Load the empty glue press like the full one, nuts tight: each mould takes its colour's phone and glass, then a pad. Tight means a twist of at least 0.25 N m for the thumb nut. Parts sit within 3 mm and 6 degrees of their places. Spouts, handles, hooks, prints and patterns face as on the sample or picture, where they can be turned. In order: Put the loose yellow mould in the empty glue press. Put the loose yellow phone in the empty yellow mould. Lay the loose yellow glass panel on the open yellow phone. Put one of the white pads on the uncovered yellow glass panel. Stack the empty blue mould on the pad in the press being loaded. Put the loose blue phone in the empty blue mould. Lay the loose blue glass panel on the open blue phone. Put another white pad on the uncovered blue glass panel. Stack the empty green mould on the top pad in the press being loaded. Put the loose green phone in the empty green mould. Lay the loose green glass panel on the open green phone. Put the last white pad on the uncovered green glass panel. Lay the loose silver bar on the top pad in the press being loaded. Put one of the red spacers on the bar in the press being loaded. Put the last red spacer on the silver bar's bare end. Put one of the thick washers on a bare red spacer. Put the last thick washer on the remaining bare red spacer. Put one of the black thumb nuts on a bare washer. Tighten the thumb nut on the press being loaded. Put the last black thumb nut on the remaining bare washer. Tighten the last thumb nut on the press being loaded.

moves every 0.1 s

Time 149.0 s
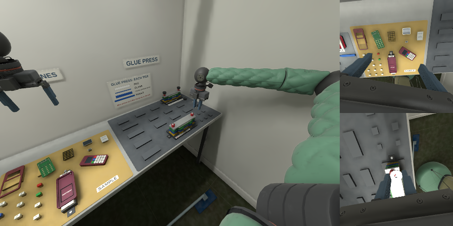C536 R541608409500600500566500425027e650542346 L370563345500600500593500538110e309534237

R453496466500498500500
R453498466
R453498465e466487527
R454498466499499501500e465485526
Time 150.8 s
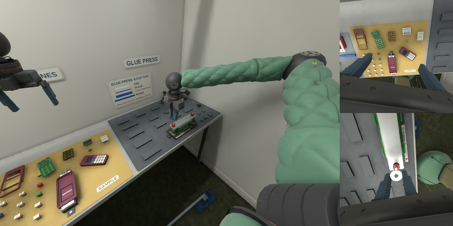C536 R503607383500600500568500427027e627531365 L370563345500600500593500537110e309534237

hold
R500506499
R500513499
R500518499
R501519499
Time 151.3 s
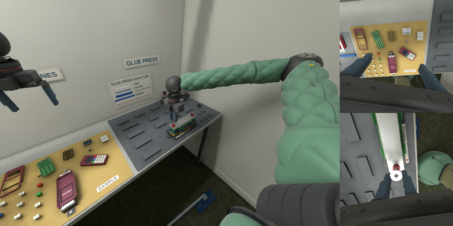C536 R503612383501600500568500427027e626533366 L370563345500600500593500538110e309534237

R501517499
R501513499
R500507499
R500504499e494500504
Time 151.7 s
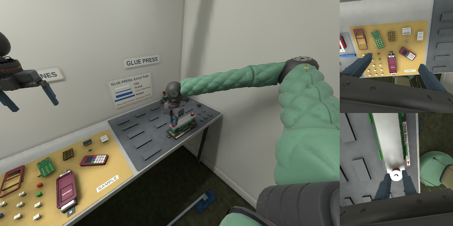C536 R503618383500600500568500427027e626536366 L370563345500600500593500538110e309534237

R500502499
R500501499500500501513
hold
hold
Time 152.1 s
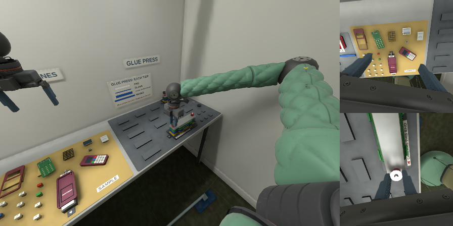C536 R503619383500600500568500427028e626536366 L370564345500600500593500538110e309534237

hold
hold
hold
R501491499
R502482501
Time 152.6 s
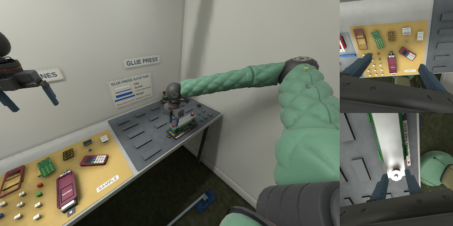C536 R503618383500600500568500427040e626536366 L370564345500600500593500538110e309534237

R506476511
R512476523500500500503
R518485536e505499496
R522496544500501500500e505502497
